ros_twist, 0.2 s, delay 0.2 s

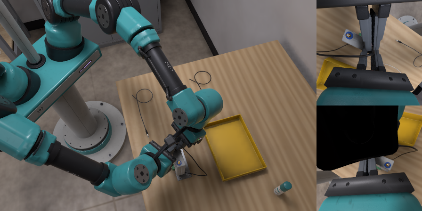R 756 -41 146, 8 82 -57, 99 -10 0, 2. L 765 -3 129, -16 -43 -89, -93 36 0, 13. Camera 931 -278 939, -33 38 -87, 81 58 -6

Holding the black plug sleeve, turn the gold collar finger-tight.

right_twist: {linear: {x: 0.000, y: -0.001, z: 0.000}, angular: {x: 0.00, y: 0.00, z: 0.00}}
right_gripper: {position: 0.000}
left_twist: {linear: {x: -0.029, y: -0.008, z: -0.001}, angular: {x: 0.00, y: -0.03, z: 1.44}}
left_gripper: {position: 0.013}
